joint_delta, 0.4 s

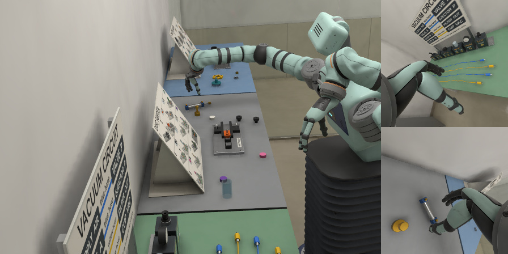R joints 75 85 -54 71 94 -107 100, 569 -588 99, -19 -1 -98, 43 -90 -7, 60, tips 13 3 104, 20 76 105, 5 76 105. L joints 75 130 -30 111 -112 106 -163, 400 464 340, 0 0 -100, -82 -57 0, 81, tips 13 10 103, 18 -89 104, 3 -90 105. Torso joints 139. Base. Camera 828 1509 922, -10 -90 -43, -99 14 -7

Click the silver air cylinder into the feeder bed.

R465510536483460521635501t500500500i501500500m500500500 L500499499501499500501500t500500500
